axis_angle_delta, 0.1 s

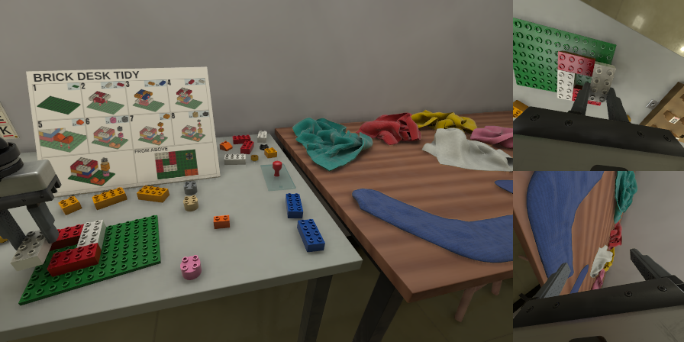R 416 -441 134, 91 0 -42, 38 44 81, 110. L 401 356 57, 0 0 -100, -38 92 0, 30. Base. Head 0 30. Camera 130 0 336, 87 0 -50, 0 -100 0

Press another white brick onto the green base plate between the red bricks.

right position: 0.0 0.0 0.0
left position: 0.0 0.0 -0.3; rotation: -0.28 -0.39 -0.88 0.2; gripper: 0.1
base: 0.0 0.0 0.0
head: -0.1 0.0
